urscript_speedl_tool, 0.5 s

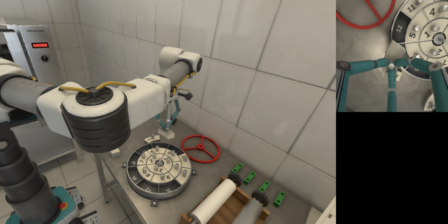R 21 420 576, -1 100 0, -82 0 -57, 9, tips 0 -13 199, 9 5 199, -8 4 200. Base. Camera 543, 4 51 86, 100 -7 0

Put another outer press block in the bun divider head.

speedl(in_tool([0.073, -0.014, 0.063, 0.00, 0.01, -0.03]), a=5)
rq_move(255)
set_thumb([0.000, 0.000, 0.000])
set_index([0.000, 0.000, 0.000])
set_middle([0.000, 0.000, 0.000])
set_base([0.000, 0.000, 0.000])
